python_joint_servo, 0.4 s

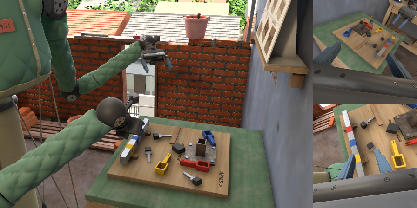R joints 22 25 -43 120 -119 77 -33, 560 75 147, -2 70 -71, 100 3 0, 47. L joints -15 18 47 128 -90 91 -52, 468 504 251, 62 -66 -41, -73 -68 -1, 110. Torso joints 838. Camera 970 -678 652, -36 83 -42, 92 40 1
right.servo_j([0.379, 0.436, -0.758, 2.101, -2.071, 1.347, -0.579])
right.gripper.move(0.047)
left.servo_j([-0.271, 0.316, 0.813, 2.229, -1.568, 1.595, -0.907])
left.gripper.move(0.110)
torso.move(0.838)

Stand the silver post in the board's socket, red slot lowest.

right.servo_j([0.399, 0.330, -0.907, 2.045, -2.180, 1.395, -0.587])
left.servo_j([-0.271, 0.316, 0.812, 2.230, -1.569, 1.594, -0.906])
